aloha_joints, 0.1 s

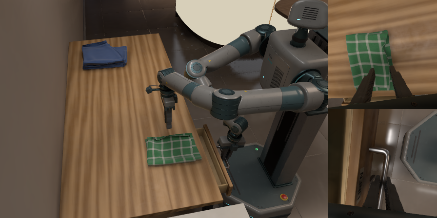R joints 80 -11 -120 107 -116 71 37, 370 140 702, 14 0 -99, -99 0 -14, 14. L joints 99 9 -106 80 98 -86 -113, 651 26 924, 0 17 -99, -4 -98 -17, 39. Torso joints 674. Base. Camera 889 1012 1972, -16 -71 -68, -98 21 0
[1.735, 0.159, -1.856, 1.401, 1.710, -1.504, -1.978, 0.31, 1.403, -0.197, -2.098, 1.865, -2.018, 1.244, 0.651, 0.11, 0.674, 0.000, 0.000, 0.000]

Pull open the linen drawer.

[1.728, 0.155, -1.857, 1.383, 1.709, -1.504, -1.990, 0.31, 1.403, -0.195, -2.098, 1.861, -2.016, 1.242, 0.647, 0.05, 0.675, -0.049, 0.000, 0.000]
